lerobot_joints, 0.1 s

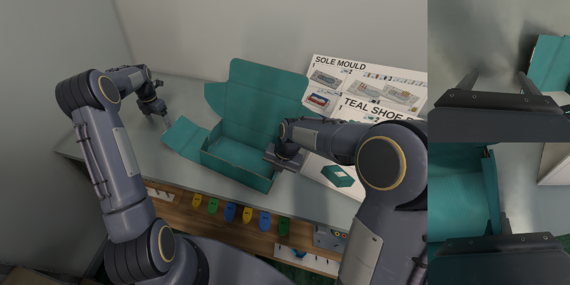R joints -42 45 -25 96 -1 49 29, 455 -33 28, 0 0 -100, -9 -100 0, 9. L joints 31 39 0 64 -11 71 -32, 504 482 36, -2 -14 -99, -9 -99 15, 90. Torso joints 472. Base. Head 23 50. Camera 43 32 631, 59 24 -77, 39 -92 0
{"right_j1.pos": -42.3, "right_j2.pos": 44.8, "right_j3.pos": -24.7, "right_j4.pos": 96.4, "right_j5.pos": -1.5, "right_j6.pos": 49.5, "right_j7.pos": 29.3, "right_grip.pos": 8, "left_j1.pos": 30.6, "left_j2.pos": 39.4, "left_j3.pos": 0.2, "left_j4.pos": 64.5, "left_j5.pos": -11.4, "left_j6.pos": 71.3, "left_j7.pos": -32.3, "left_grip.pos": 82, "t1.pos": 472.0, "forward.pos": 0.0, "left.pos": 0.0, "turn_left.pos": 0.0, "pan.pos": 22.7, "tilt.pos": 50.5}

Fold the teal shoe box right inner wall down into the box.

{"right_j1.pos": -42.1, "right_j2.pos": 45.1, "right_j3.pos": -24.8, "right_j4.pos": 96.5, "right_j5.pos": -1.5, "right_j6.pos": 49.1, "right_j7.pos": 29.3, "right_grip.pos": 5, "left_j1.pos": 30.8, "left_j2.pos": 40.1, "left_j3.pos": 0.1, "left_j4.pos": 65.1, "left_j5.pos": -11.5, "left_j6.pos": 69.8, "left_j7.pos": -32.4, "left_grip.pos": 73, "t1.pos": 471.7, "forward.pos": 0.0, "left.pos": -0.1, "turn_left.pos": 0.0, "pan.pos": 22.7, "tilt.pos": 50.4}
